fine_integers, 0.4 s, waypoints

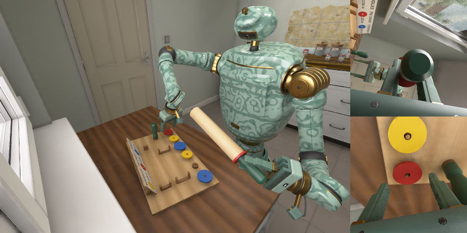R 495 -145 54, 6 -34 -94, 98 18 0, 64. L 468 309 161, 65 -73 23, 1 31 95, 25. Base. Camera 807 528 520, -41 -78 -48, -87 49 -5
49514,-14523,5433,18310,21976,-3259,6396,46814,30874,16114,12076,6119,4338,2524,0,0,0

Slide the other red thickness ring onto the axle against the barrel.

49555,-14723,2842,18255,21877,-3248,6396,46799,30863,16214,11965,6114,4314,89,-2,3,0
